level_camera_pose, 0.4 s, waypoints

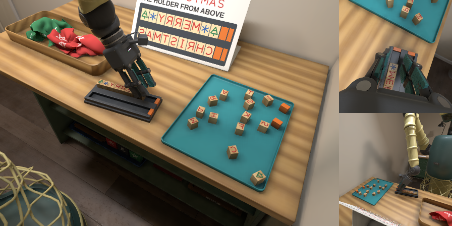R -72 460 539, 44 88 -18, -37 -1 -93, 35. Base. Camera 523, 1 73 69, 100 -1 0
R482615385544588482463499407035 B500500500

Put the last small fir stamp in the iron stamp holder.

R493605374542588477454499411035
